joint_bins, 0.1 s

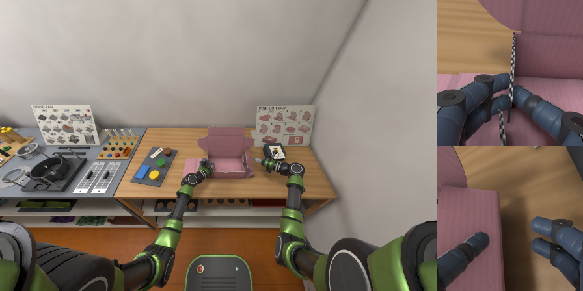R joints 21 9 88 75 -79 60, 647 -251 98, 69 30 -66, -2 -90 -43, 40, tips 0 -29 145, 12 28 147, -12 28 147. L joints -10 3 84 58 -38 41, 671 77 51, 90 -1 -44, -3 -100 -3, 0, tips 0 8 144, 12 -6 147, -12 -6 145. Torso joints 654. Base. Head 0 48. Camera 107 -1 838, 67 0 -74, 0 -100 0

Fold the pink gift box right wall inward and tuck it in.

124 131 121 130 134 124 80 128 128 128 128 128 128 128 128 128 128 128 128 128 128 128 0 128 128 128 128 128 128 128 128 128 128 128 128 128 128 128
